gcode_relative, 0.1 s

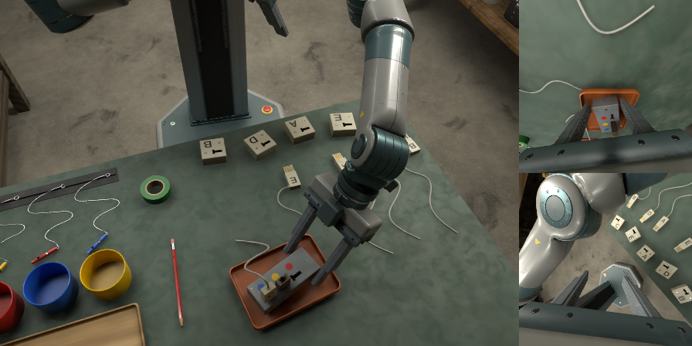R 470 130 280, -36 35 -87, 62 -61 -50, 80. L 878 70 24, 22 -45 -87, 90 44 0, 69. Camera 1198 -74 770, -58 11 -81, 19 98 -1

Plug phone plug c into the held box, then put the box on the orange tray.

T2 G91 G1 X-1.7 Y1.2 Z3.7
